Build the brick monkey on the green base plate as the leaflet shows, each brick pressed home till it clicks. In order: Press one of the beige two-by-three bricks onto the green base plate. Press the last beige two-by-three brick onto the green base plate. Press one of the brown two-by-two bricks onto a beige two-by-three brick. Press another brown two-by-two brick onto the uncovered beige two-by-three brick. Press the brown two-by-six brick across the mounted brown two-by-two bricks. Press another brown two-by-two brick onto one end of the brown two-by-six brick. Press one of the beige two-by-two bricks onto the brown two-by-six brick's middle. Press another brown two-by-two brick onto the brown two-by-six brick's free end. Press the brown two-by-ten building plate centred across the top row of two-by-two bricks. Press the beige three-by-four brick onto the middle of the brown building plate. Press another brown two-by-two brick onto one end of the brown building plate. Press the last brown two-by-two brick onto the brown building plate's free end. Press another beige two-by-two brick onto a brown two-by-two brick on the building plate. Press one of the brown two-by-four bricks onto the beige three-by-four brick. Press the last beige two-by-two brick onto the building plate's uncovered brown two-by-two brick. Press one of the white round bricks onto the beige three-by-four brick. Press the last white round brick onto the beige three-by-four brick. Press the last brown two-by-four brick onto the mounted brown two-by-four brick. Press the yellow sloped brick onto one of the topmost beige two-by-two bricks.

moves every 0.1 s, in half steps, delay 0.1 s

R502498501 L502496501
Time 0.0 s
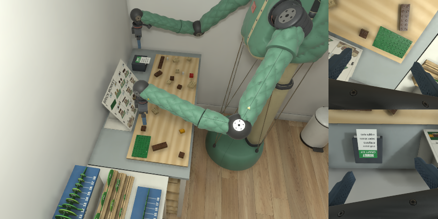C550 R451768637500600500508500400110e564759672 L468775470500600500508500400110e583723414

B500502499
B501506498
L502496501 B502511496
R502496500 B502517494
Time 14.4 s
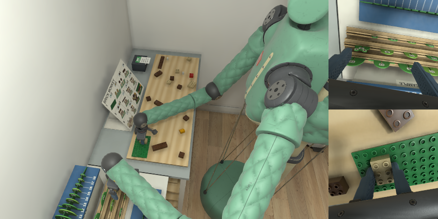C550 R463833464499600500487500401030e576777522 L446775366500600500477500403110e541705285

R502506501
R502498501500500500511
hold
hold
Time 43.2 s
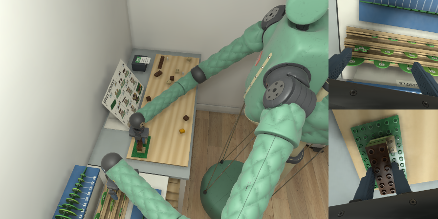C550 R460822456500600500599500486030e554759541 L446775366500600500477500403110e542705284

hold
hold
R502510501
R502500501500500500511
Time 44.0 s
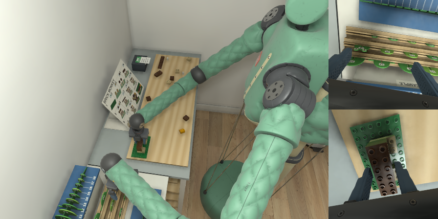C550 R459824456500600500599500486042e554760541 L445775366500600500477500403110e542705284

R505468505500504500500
R503444512498506500506
R503432538498516500500
R505436569500526500500
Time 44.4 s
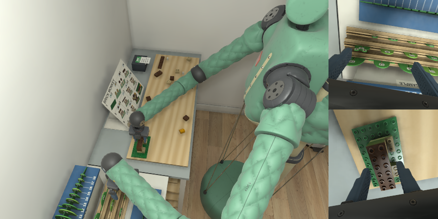C550 R460816458500600500599500483048e554759545 L446775366500600500477500403110e542705284

R509460595500532500500
R508482607500532500500
R509498611500532500500
R510502613500532500500
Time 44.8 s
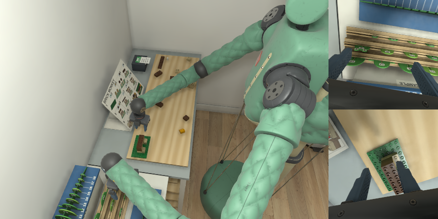C550 R461809477500600500592500461048e562759558 L446775366500600500477500403110e542705284

R512508613500532500500
R508508614500532500500
R510510613500532500500
R509510609500532500500
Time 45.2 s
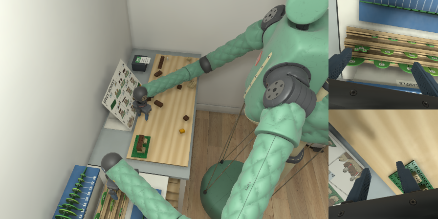C550 R463811501500600500581500441048e572760569 L446775366500600500477500403110e542705284

R509512611500532500500
R509512611500532500500
R510510615502532500500
R510510613502532500500
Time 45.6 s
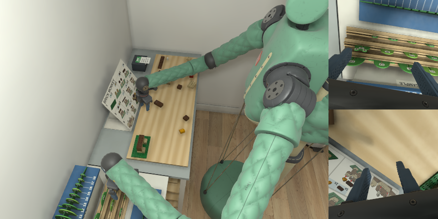C550 R464814524500600500564500424048e581759579 L446775366500600500477500403110e542705284

R509512611500532500500
R508514607500532500500
R509528601500530500500
R507540587500528500500
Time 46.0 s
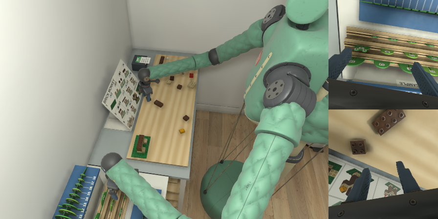C550 R466817547500600500545500411048e588758585 L446775366500600500477500403110e542705284

R506546556500522500500
R504542526500516502500
R504526507500510502500
hold
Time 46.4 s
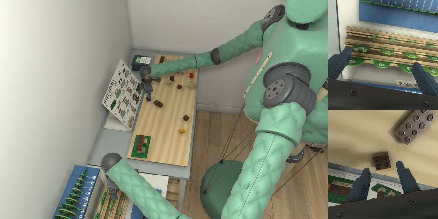C550 R467827557500600500531500405048e591760584 L446775366500600500477500403110e542705284

R500496502
hold
R502500501
R502512501500498500500
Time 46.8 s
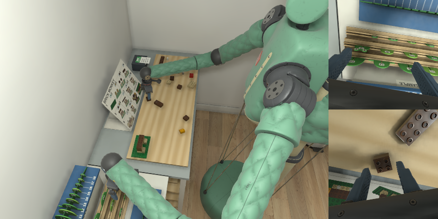C550 R467827557500600500531500405048e591760584 L446775366500600500477500403110e542705284

R502526501500496500500
R502532500500496500500
R502528500500496500500
R502516500
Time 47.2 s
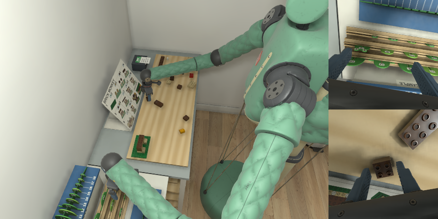C550 R467833557500600500533500406048e590761583 L446775366500600500477500403110e542705284

hold
hold
R502496501500500500460
R502496501500500500460
R502498501500500500460
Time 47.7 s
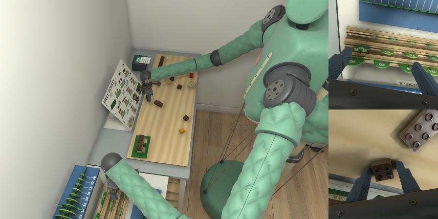C550 R467834557500600500533500406045e590761583 L446775366500600500477500403110e542705284

R502498500500500500460
R502498500500500500490
R502498501500500500490
R502494501500500500490
R503472495
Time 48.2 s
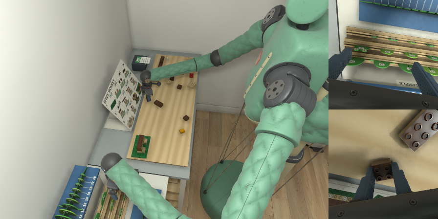C550 R467834557500600500533500406030e590761583 L446775366500600500477500403110e542705284

R502448483
R498440451500506500500e479496491
R496448419500512500500
R495462396500514500500
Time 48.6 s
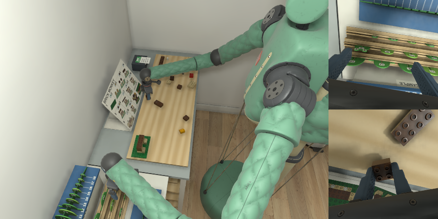C550 R466825550500600500531500405030e588761582 L446775366500600500477500403110e542705284

R495472388500514500500
R493480390500514500500
R493480390498514500500
R496480392498514500500
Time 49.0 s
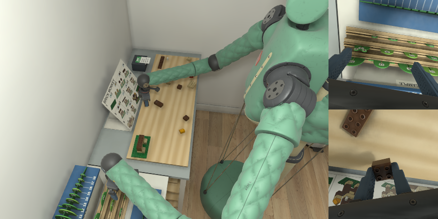C550 R464819527500600501521500402030e583766570 L446775366500600500477500403110e542705284

R498480391500514500500
R496480392500512500500
R493480390500512500500
R494478386498514500500
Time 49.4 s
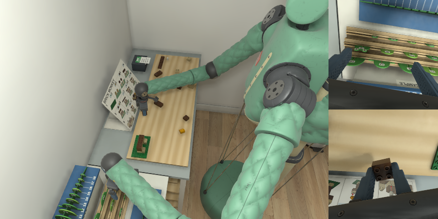C550 R463816504500600500511500401030e577769555 L446775366500600500477500403110e542705284

R496480392500514500500
R495482390500514500500
R495484390500514502500
R495488388500514502500
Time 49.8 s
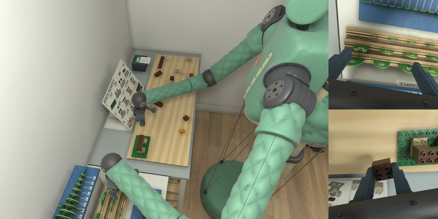C550 R461812480501600500501500400030e571772539 L446775366500600500477500403110e542705284

R495490390498514500500e462494413
R494494392498514500500
R494502402500512500500
R496510427500510500500
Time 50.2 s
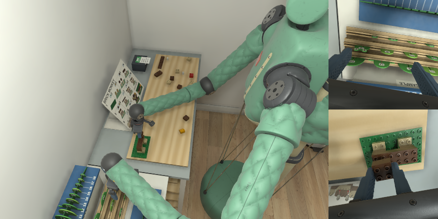C550 R459811457500600500491500400030e566771522 L446775366500600500477500403110e542705285

R500514449
R501516479499504502500
R503514495
R502508501
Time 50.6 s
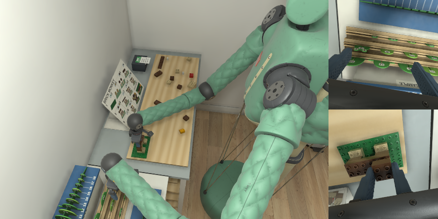C550 R458815448500600500486500401030e566771516 L446775366500600500477500403110e542705285

hold
hold
R502496501
hold
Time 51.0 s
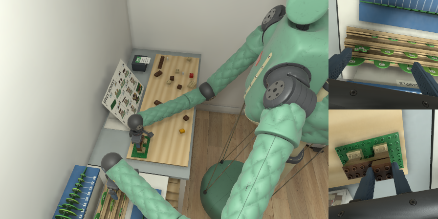C550 R458816448500600500486500401030e566772516 L446775366500600500477500403110e542705285

hold
hold
R503496503
hold
R502496501
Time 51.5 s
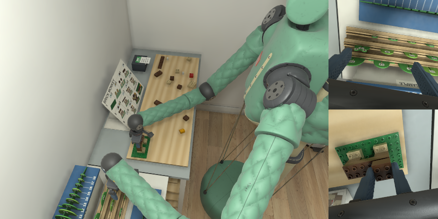C550 R459816448500600500486500401030e566772517 L446775366500600500477500403110e542705285

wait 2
R500500502
R499502502
R500504502
R502506501
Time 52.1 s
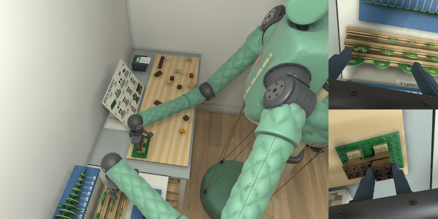C550 R458816448500600500486500401030e565771516 L446775366500600500477500403110e542705285

R502512501
R502516501
R502516501
hold
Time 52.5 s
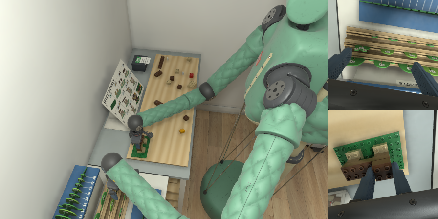C550 R458818448500600500487500401031e566771516 L446775366500600500477500403110e542705285

hold
R502504501
R502498501500500500511
R502496501
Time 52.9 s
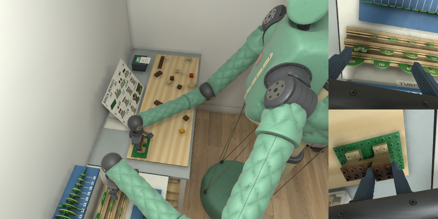C550 R458818448500600500487500401030e566772516 L446775366500600500477500403110e542705285

hold
hold
R505490503
R505466503
